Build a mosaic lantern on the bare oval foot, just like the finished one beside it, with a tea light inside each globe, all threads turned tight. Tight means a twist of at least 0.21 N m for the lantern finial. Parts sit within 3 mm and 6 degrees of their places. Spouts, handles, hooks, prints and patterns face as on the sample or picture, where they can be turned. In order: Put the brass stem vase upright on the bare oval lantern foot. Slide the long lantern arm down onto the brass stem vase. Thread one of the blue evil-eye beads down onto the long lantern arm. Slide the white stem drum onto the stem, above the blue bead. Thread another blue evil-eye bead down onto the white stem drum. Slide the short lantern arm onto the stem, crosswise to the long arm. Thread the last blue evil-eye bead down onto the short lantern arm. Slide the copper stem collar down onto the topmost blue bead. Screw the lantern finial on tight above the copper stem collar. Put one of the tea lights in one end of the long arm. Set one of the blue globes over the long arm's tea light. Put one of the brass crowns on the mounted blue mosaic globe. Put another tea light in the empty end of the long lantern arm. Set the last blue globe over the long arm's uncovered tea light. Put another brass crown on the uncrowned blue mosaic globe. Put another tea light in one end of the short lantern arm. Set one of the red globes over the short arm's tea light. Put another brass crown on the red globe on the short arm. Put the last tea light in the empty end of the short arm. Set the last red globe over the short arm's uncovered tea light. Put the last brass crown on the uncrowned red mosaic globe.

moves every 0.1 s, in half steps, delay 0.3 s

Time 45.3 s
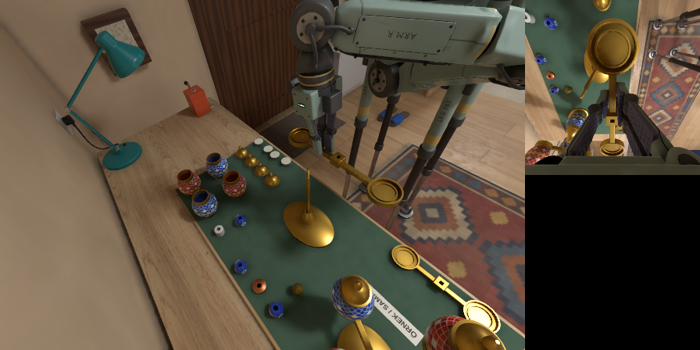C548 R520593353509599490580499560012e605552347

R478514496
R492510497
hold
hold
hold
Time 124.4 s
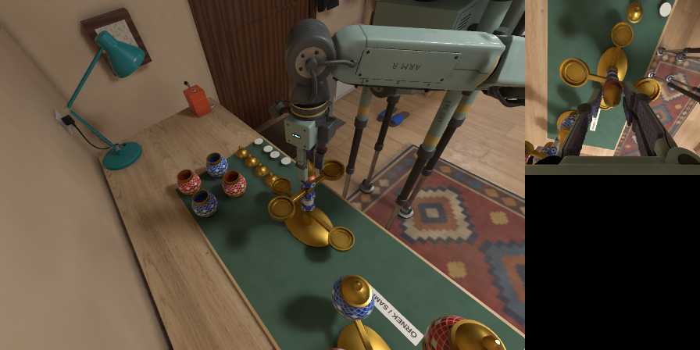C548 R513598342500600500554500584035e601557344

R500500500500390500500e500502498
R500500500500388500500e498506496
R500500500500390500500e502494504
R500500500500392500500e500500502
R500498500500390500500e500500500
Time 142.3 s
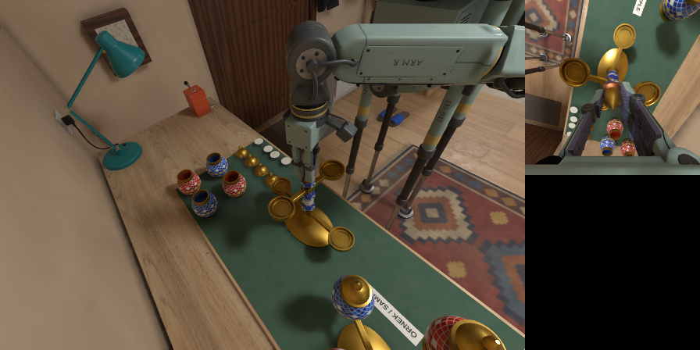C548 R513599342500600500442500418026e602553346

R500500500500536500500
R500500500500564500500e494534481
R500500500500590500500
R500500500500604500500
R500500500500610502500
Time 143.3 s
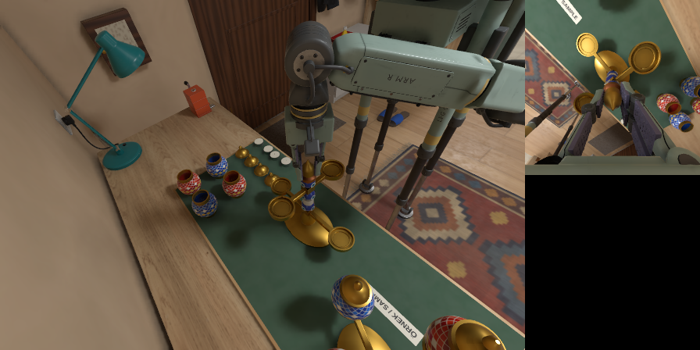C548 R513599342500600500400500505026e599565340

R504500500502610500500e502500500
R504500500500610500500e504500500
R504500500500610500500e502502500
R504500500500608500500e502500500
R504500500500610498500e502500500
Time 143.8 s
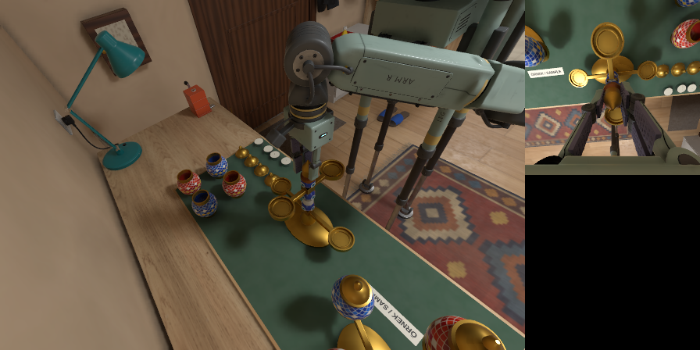C548 R513599342500600500459500591026e599565340

R504500500500610498500e502496502
R504500498500612498500e502500500
R504500498500610498500e502498500
R504500498500610498500e502498500
R504500498500610498500e502496502
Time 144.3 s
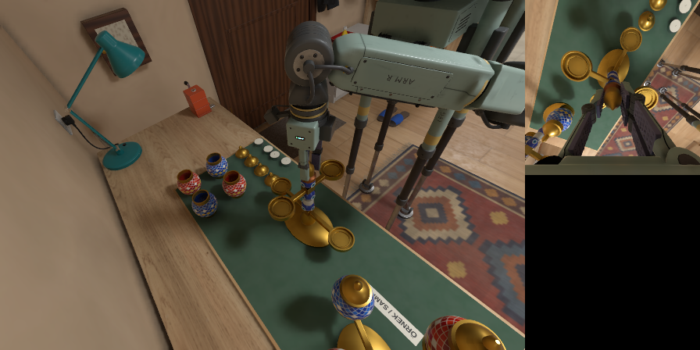C548 R513599342499600500552500585026e599565340

R504500498500608498500e500498502
R504500498500610498500e502496502
R504500498500610500500e500498500
R502500496498608500500e502498500
R502500496498610500500e500500500
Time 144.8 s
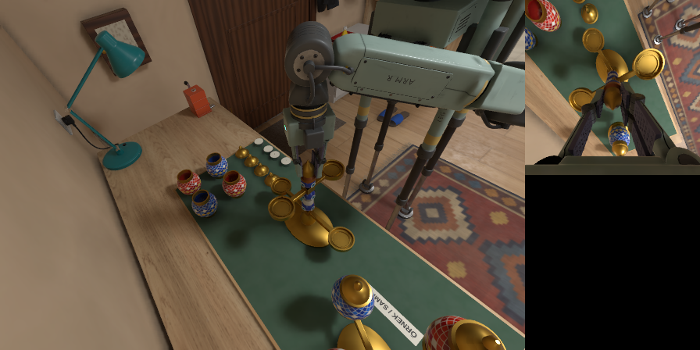C548 R513599342500600500599500513026e599565340

R502500496498610500500
R502500498498608500500e498504498
R502500498498584500500e502490504
R502500498498540500500
hold
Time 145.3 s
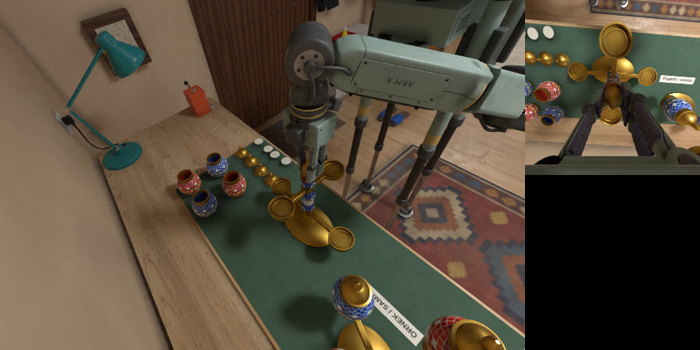C548 R513599342500600500558500418026e599567339

hold
R502500498498500500510
R500500498498500498509
hold
R500500500500498500500
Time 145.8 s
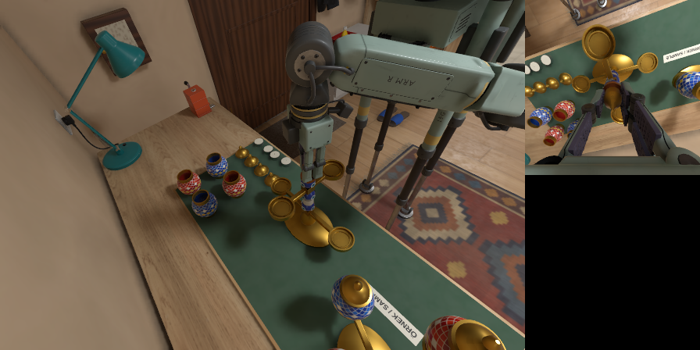C548 R513599342500600500533500406026e599566339

R500500500500494500500
R500500500500476500500
R500500500500452500500
R500500500500422500500
R500500500500400500500
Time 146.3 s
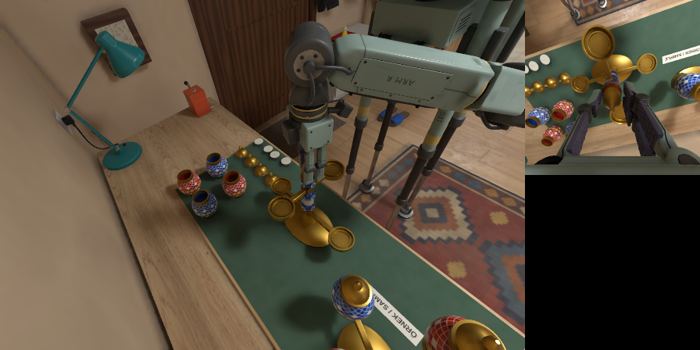C548 R513599342500600500536500407035e599566339

R500500500500390500500
R500500500500390502500e509476513
R500500500500390502500e507484509
R500500500500390500500e502498500
R500500500500390500500e498500500
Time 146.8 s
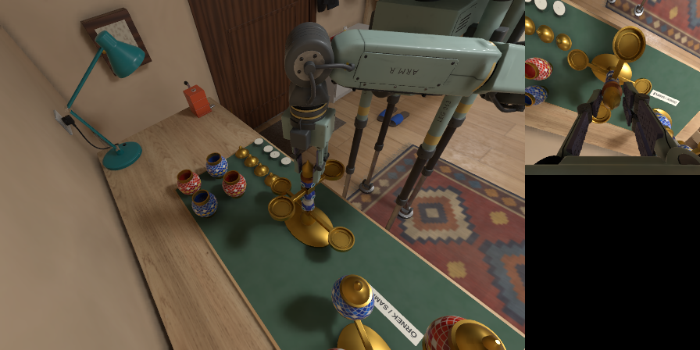C548 R513599342501600500591499460035e601559343

R500500500500390500500e500504498
R500500500500390500500e502498502
R500500500500390500500e500500500
R500500500500392500500e500506498
R500500500500390500500e502498500
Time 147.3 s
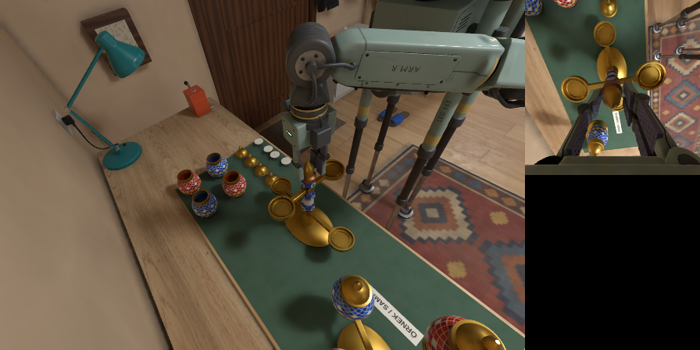C548 R513599342500600500584500554035e602557344

R500500500500388500500e502500500
R500500500500392500500e502496502
R500500500500392500500e500506498
R500500500500390500500e500502498
R500500500500392500500e500504498
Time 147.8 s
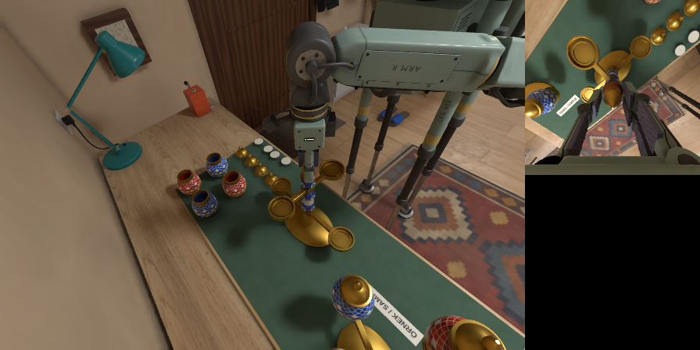C548 R513599342500600500501500600035e602557344

R500500500500390500500e502496502
R500500500500390500500e500498502
R500500500500388500500e500504498
R500500500500390500500e500498500
R500500500500392500500e500498500
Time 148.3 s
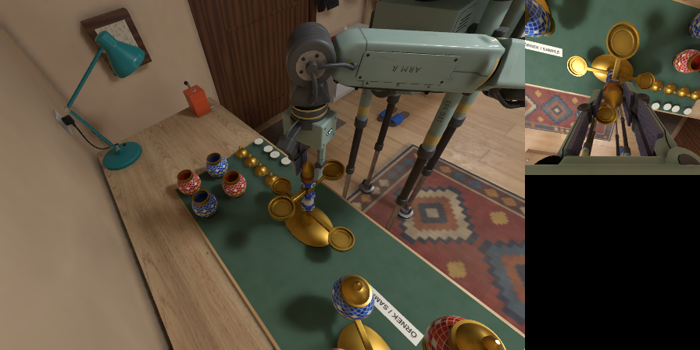C548 R513599342500600500418500557035e602557344

R500500500500392500500e500496502
R500500500500390500500e498506498
R500500500500388500500
R500500500500402500500e505476515
R500498500500438500500
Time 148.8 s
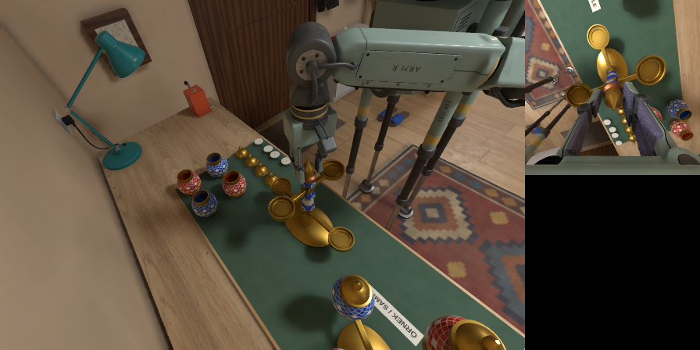C548 R513599342500600500408500462035e602557344

hold
hold
R500502500500500500500
hold
R500500500
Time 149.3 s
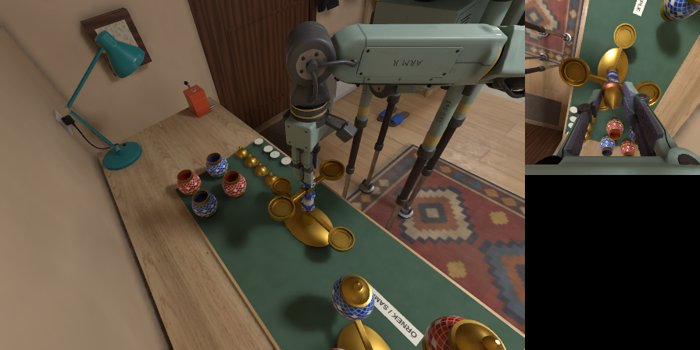C548 R513599342500600500443500418035e602553346

R500500500500500500481
hold
hold
hold
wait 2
R502500500500506500500
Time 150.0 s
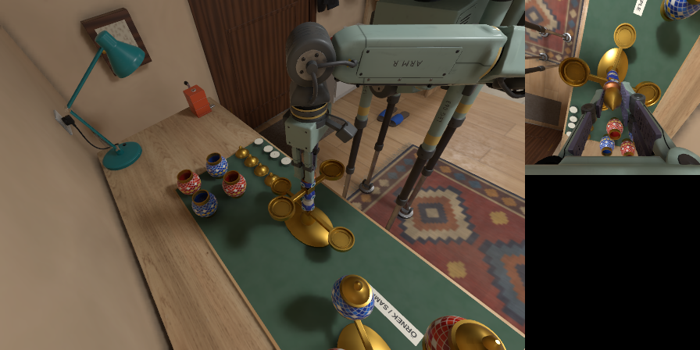C548 R513599342500600500443500418026e602553346

R502500500500526500500
R502500500500552500500
R500500500500582498500
R500500500500604498500
R502500500500612498500
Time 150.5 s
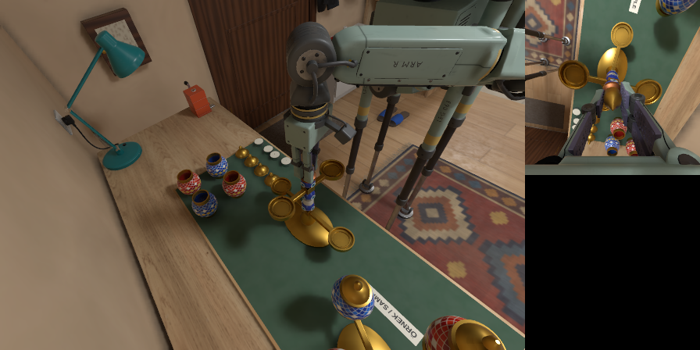C548 R513599342500600500434499425026e602554345

R502500500500614498500
R502500500500614498500e493522489
R502500500500614498500e495514493
R502500500500616498500e500500500
R502500500500612498500e498504498
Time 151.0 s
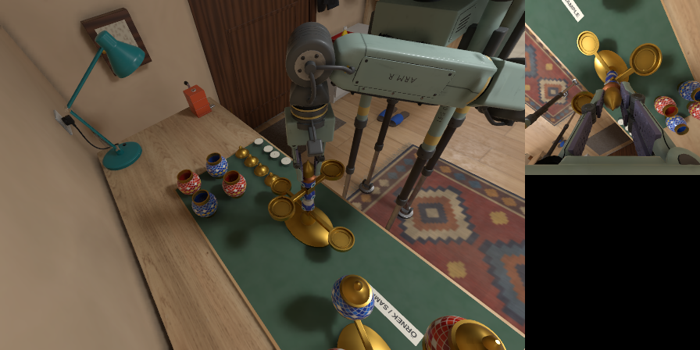C548 R513599342499600500400499510026e600564340

R502500500500616498500e502494502
R504500500500616500500
R504500500498616500500e502496502
R502500500498614500500e502490504
R504500500498616498500e502488504
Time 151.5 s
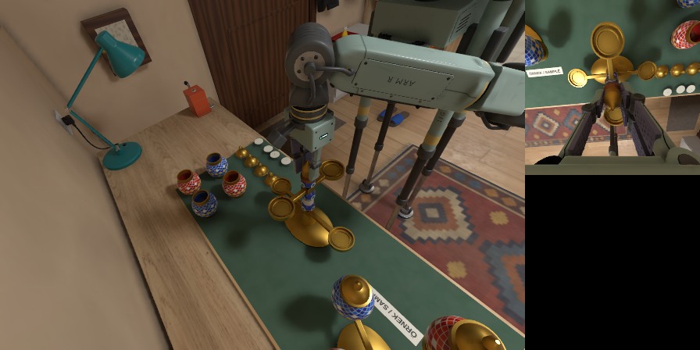C548 R513599342499600500457499591026e599566339

R504500498498616498500e500498500
R504500498498614500500e500496502
R504500498498610500500e500502500
R502500498498596500500e504490504
R502500498498580500500
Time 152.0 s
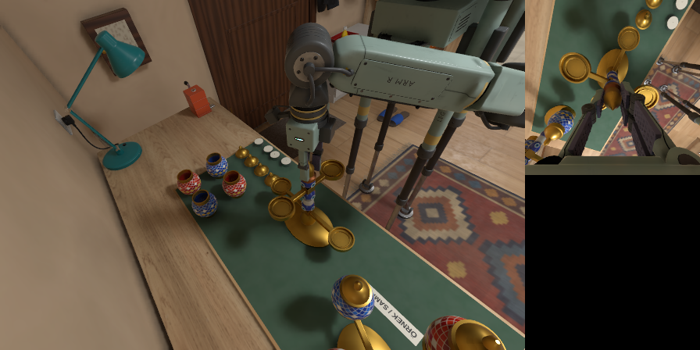C548 R513599342500600501548499588025e599566339

R502500498498574500500e502506498
R502500498498574502500e506496503
R502500498500572502500
R502500498500566502500e502506498
R502500498500552500500e504500500
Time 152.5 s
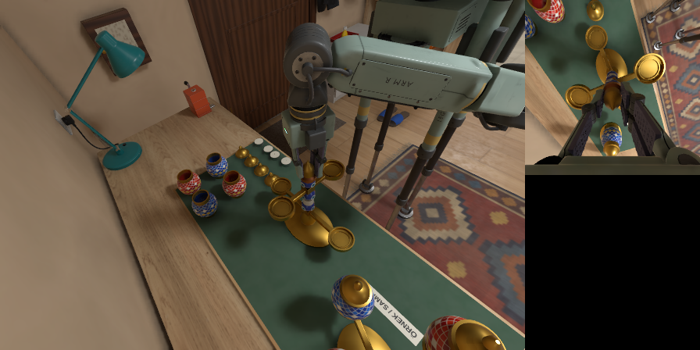C548 R513599342501600501598499518025e599566339

R502500498500536502500e508490505
R500500500500494500500e500502500
hold
hold
hold
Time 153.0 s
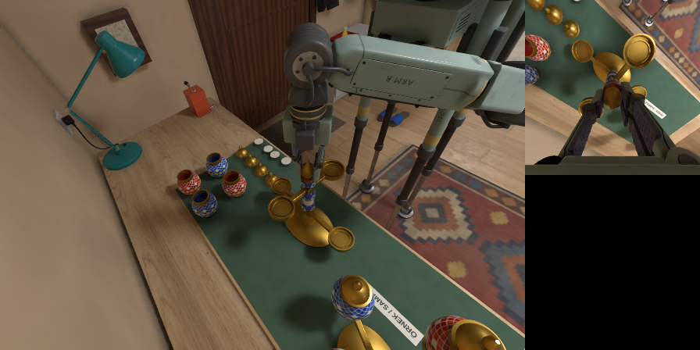C548 R513599342501600500597500474025e599565340

hold
R500500500500498500525
hold
hold
hold
hold
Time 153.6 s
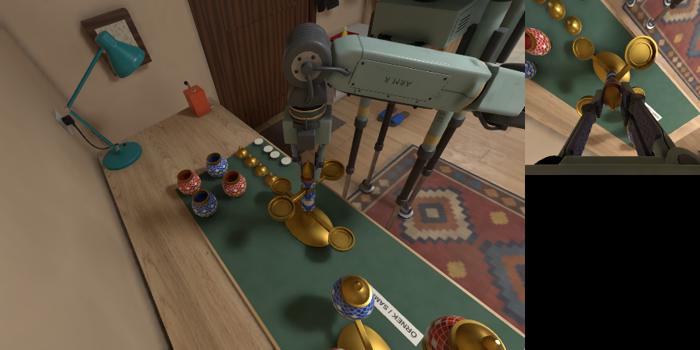C548 R513599342501600500598499481028e599566339

hold
R500496500
R500482500502500502500
R500464500
R500452500500500502500
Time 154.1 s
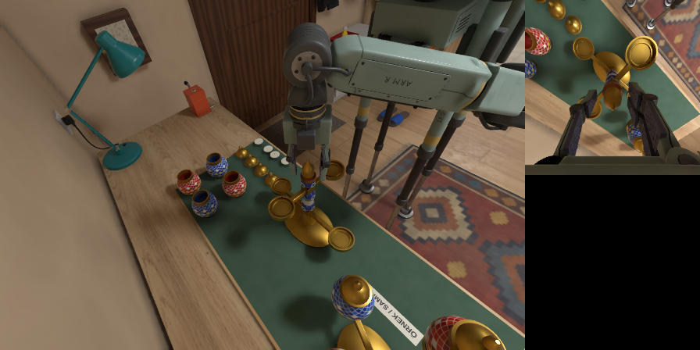C548 R513599342501600500598499482051e599566339

R502450504
R509468527500492500500
R515492554500484500500
R517522576500478500500
R516544588500474500500
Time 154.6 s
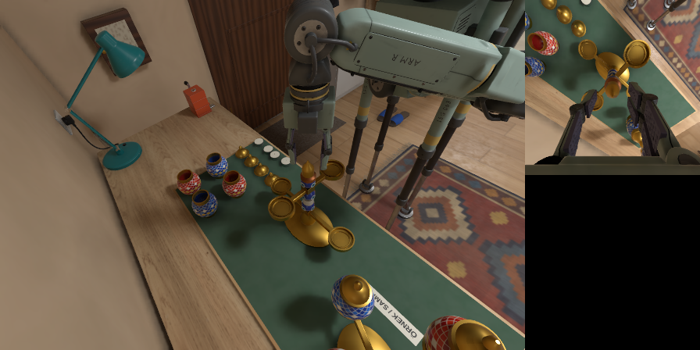C548 R513590342499600501598501482051e598562341

R503558595502472500500
R489560593502472500500e489484505
R477562594502472498500e462496494
R469562589500472500500e441512486
R462562587502472500500e425528481
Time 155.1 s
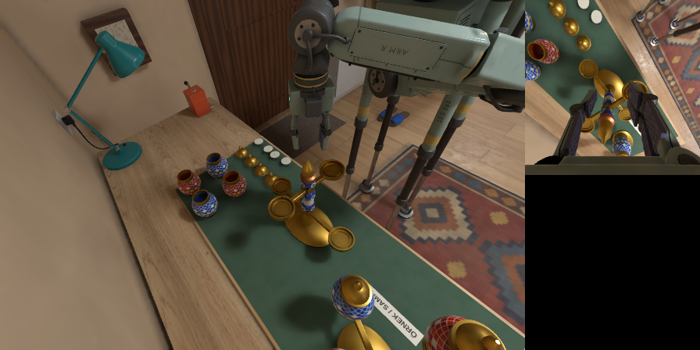C548 R516598364499600500600501504051e602559343

R460562587502472500500e417526486
R458562586502474500500e407530489
R456562584500474502500e402530497
R456564580500474502500e407516507
R456568580502474500500e408506517
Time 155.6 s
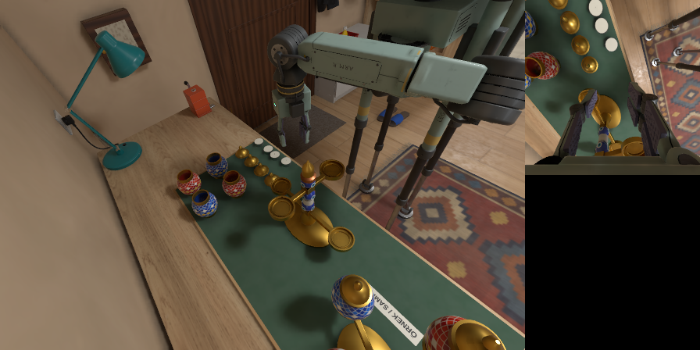C548 R507614387500600500596500529051e586562340

R459572574502474500500e414504522
R461578569500476502500e415510524
R468582557500478502500
R476584546502482502500
R486568523502488502500
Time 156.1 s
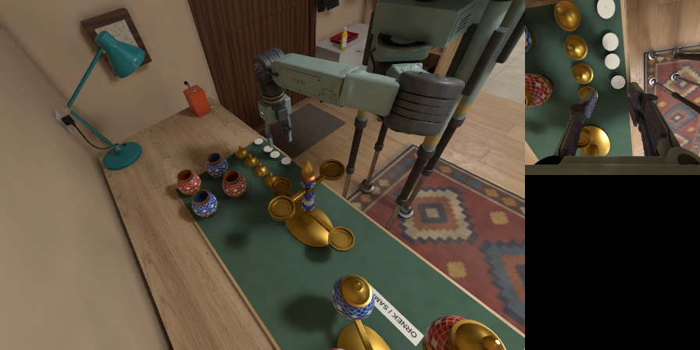C548 R497630406500600500587500549051e561565343

R493548509
R498524500500498500500
R500508500
hold
hold
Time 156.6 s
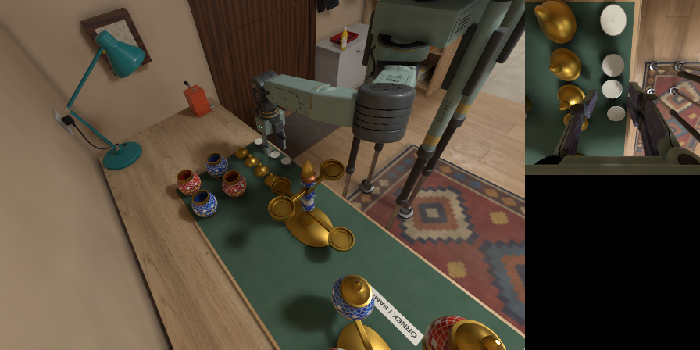C548 R491649416500600500580500560051e547571346

R498512500
R498524500
R498526500
R500520500
hold
hold
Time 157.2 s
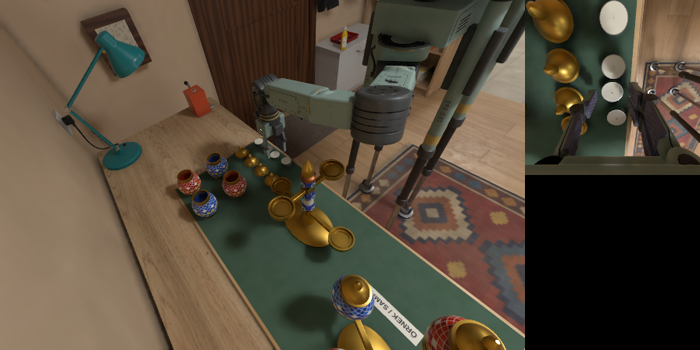C548 R491652416500600500580500560051e546572346

hold
R500500500500500502483
hold
hold
hold
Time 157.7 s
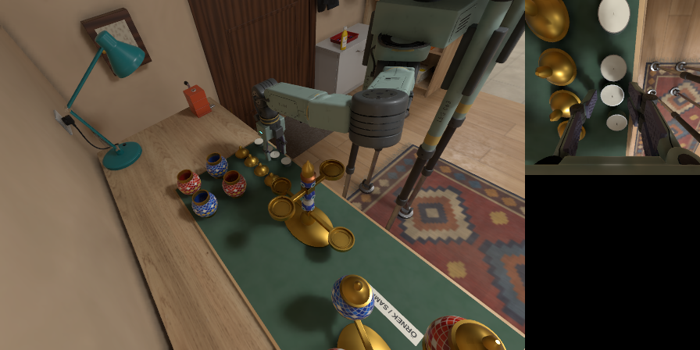C548 R491655416500600500580500560051e546573346

hold
hold
R500490496500500500497
R503474492500500500497
R508452479
R516434459
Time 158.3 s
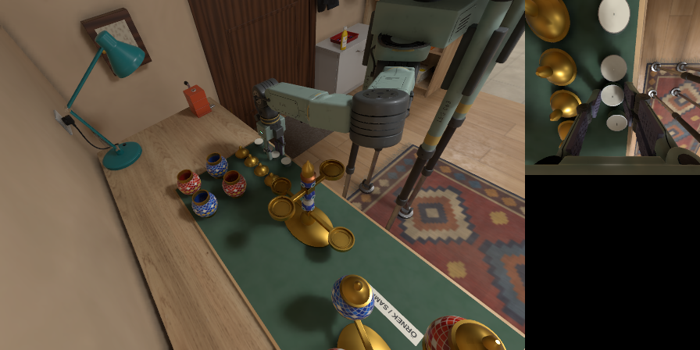C548 R491655416499600500580501560036e546573346

R523424444
R526422436e579480477
R529420430e575510473
R529418428e573518475
R529420428500498498500e572502485
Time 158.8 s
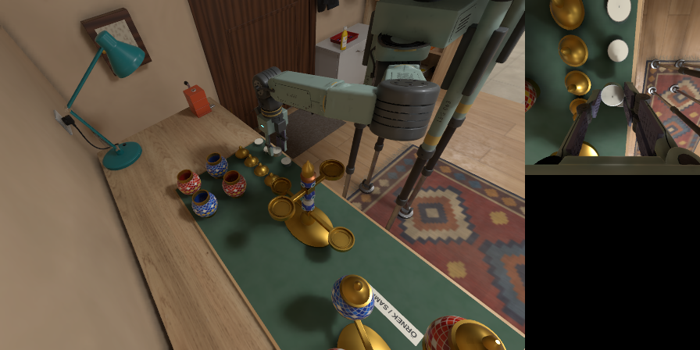C548 R494642408499600500580501560036e557567343

R527420428
R527420428
R529420426
R529422426
R529424426e557472512
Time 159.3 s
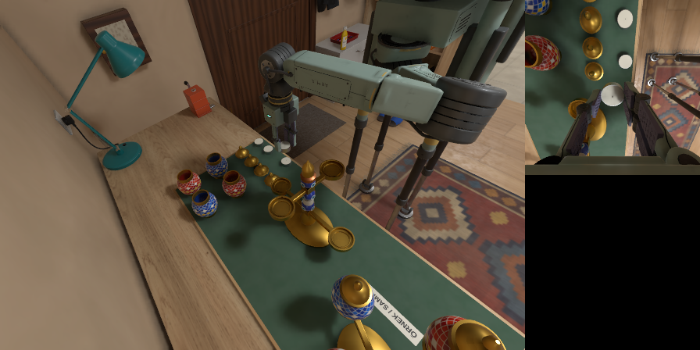C548 R501623392499600500580501561036e576567338

R529424424e553470513
R530424422
R530428422
R530430420
R532436419
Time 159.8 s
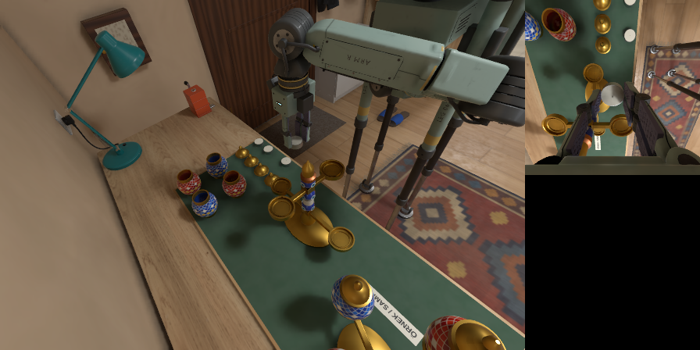C548 R510600371499600500579501561036e592562340

R534440415
R537452409e527484513
R537466407e527486513
R537494407e533490513
R534530413e537500508
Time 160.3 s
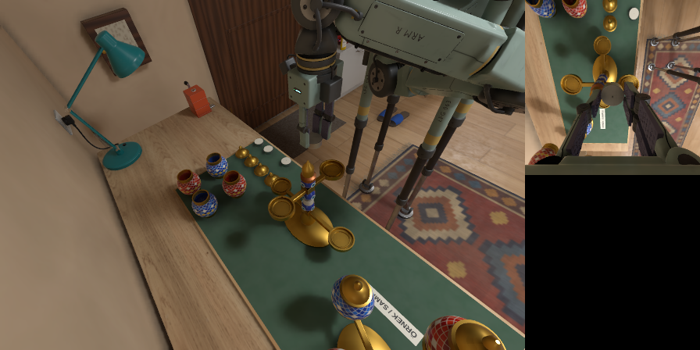C548 R518582350499600501580500561036e600560342

R529566424e538520500
R521588444e533544489
R516602457e533550489
R511606469e532530497
R508606479e530524501
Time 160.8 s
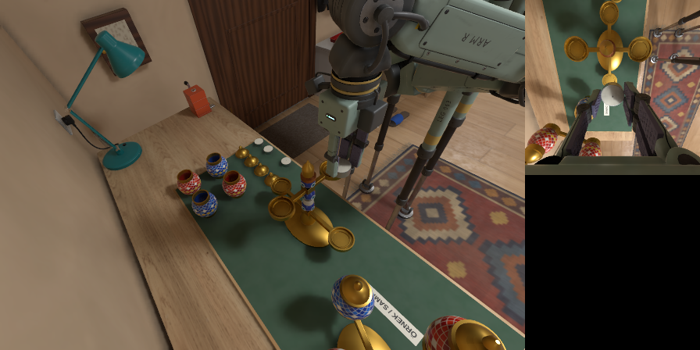C548 R527584327499600501579500561036e609559344

R507610487
R505608490
R503602494
R500582498
R500562500
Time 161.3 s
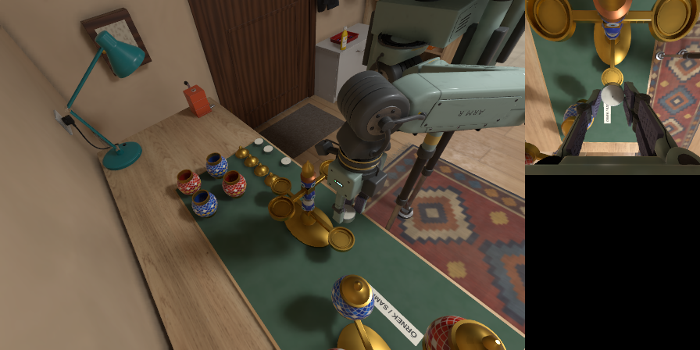C548 R530609320500600500579500561036e616570342

R500536500
hold
hold
hold
hold
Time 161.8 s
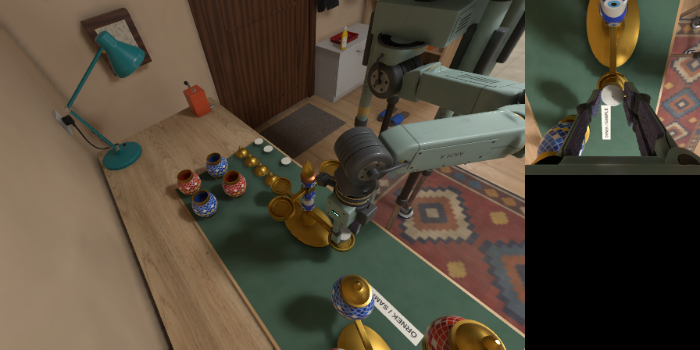C548 R531631319500600500579500561036e618579341

R500506500
R500514500
R500518500
R500516500
R502514500
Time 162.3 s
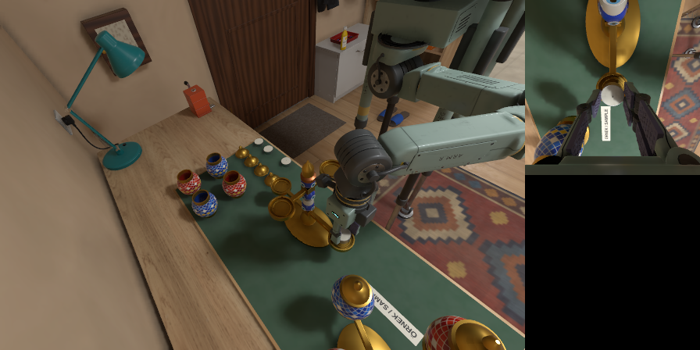C548 R531632319499600500579500561036e618579341

R502512500
R500508500
hold
hold
hold
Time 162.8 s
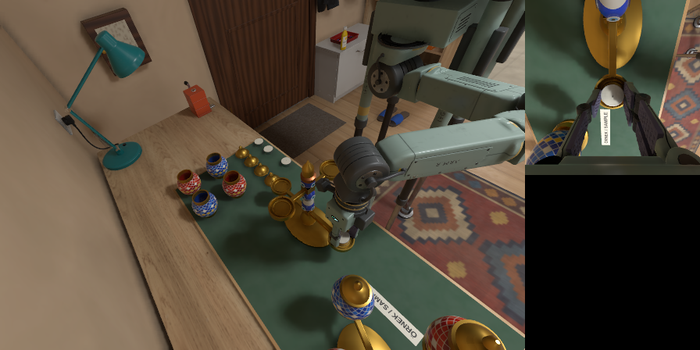C548 R531636319499600500579501561037e619581340

R500502500500498500530
hold
R500502500500500500500
hold
hold
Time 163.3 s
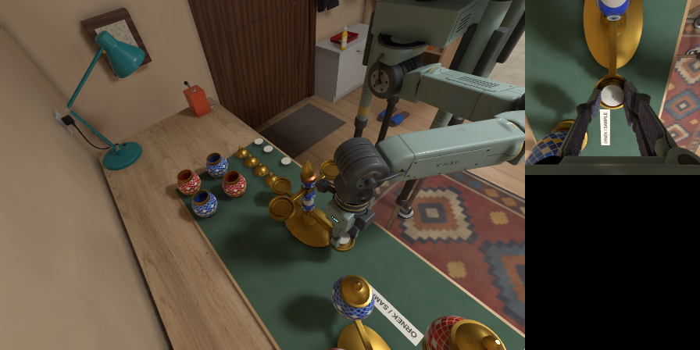C548 R531636319499600500579501561037e619581340

hold
hold
hold
R500496500
R500480500
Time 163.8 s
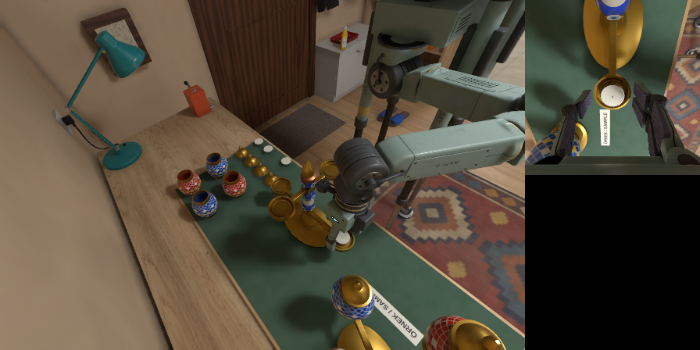C548 R531637319499600500579501561067e619582340

R500458500
R498428500
R496406500
R490394499500498500500
R484390498500494500500
R470390499500492500500
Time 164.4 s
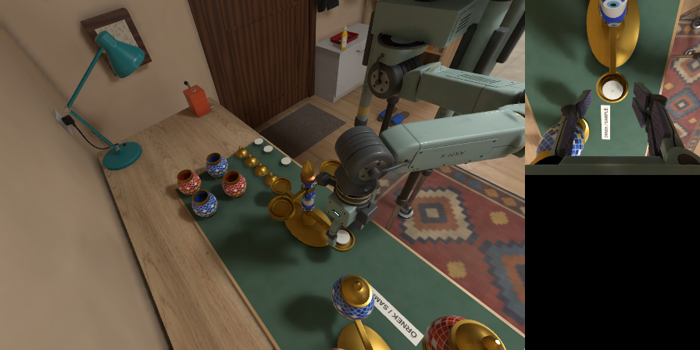C548 R531630319499600500579501561067e618577341

R456404500500488500500
R428436499500482500500
R407478501500476498500
R393510510500472500500
R394528520500470500500
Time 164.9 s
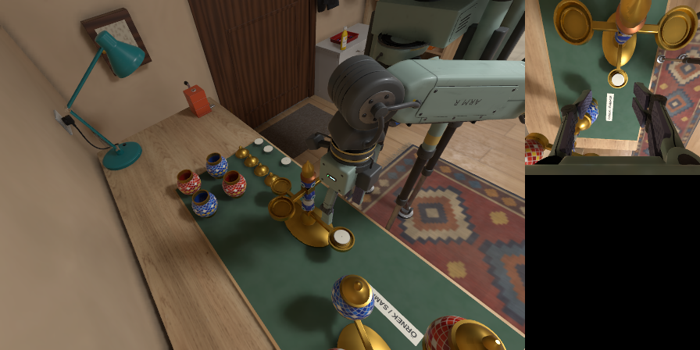C548 R525600319499600500576501566067e609564342

R396536532500468500500
R400540541498468500500
R401540545498470502500
R405538549500470502500
R403538553500470502500
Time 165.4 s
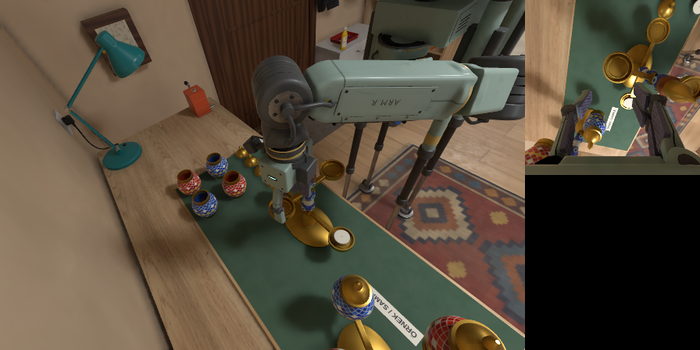C548 R499601322500600501557499582067e585561341

R404538553498470502500
R408536554498472502500
R408536557500472500500
R408538557500472500500
R410538558500472502500
